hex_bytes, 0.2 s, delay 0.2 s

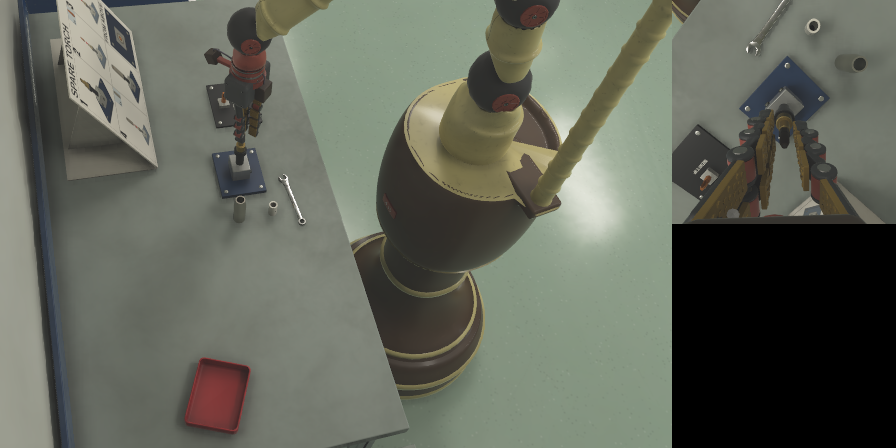R -8 1270 1017, 1 100 -1, -48 0 -88, 18. Base. Camera 1432, 12 84 53, 99 -14 0

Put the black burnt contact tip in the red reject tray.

7F982C7FC7EB7F1DC3DCA800800800
